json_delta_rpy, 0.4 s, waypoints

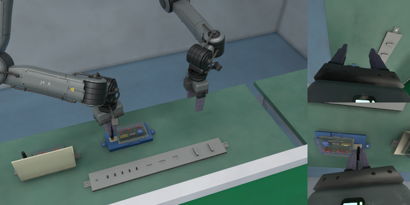R 220 -74 74, 0 0 -100, 26 -97 0, 11. L 219 255 117, 0 0 -100, 100 0 0, 67. Base. Camera 999 -158 969, -68 22 -70, 31 95 -1

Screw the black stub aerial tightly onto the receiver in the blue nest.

{"right": {"position": {"x": -0.2, "y": 0.3, "z": -1.0}, "rotation": {"roll": 0.0, "pitch": 0.0, "yaw": -36.7}, "grip": 0.09}, "left": {"position": {"x": 0.0, "y": -0.1, "z": 0.0}}, "base": {"forward": 0.0, "left": 0.1, "turn_left": 0.0}}
